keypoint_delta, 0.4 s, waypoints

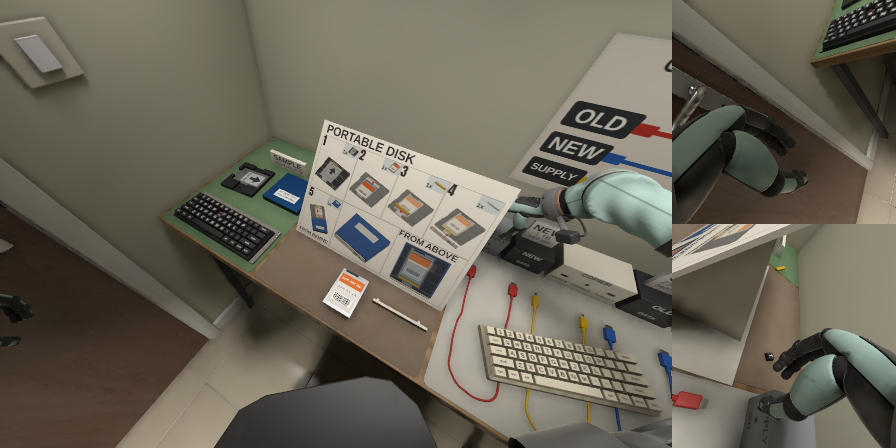R 378 430 339, 1 100 -1, -57 1 82, 30, tips 13 18 105, 20 60 106, 5 60 105. L -496 407 108, -1 100 0, 45 0 -90, 26, tips 12 -20 104, 20 -58 105, 6 -59 105. Base. Head -9 43. Camera 548, 2 78 63, 100 -2 0

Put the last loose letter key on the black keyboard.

R448559603510501521489500481t500503500i500498500m500498500 L500500500502500496498500504t500500500i500500500m500500500 B500500500 E501500
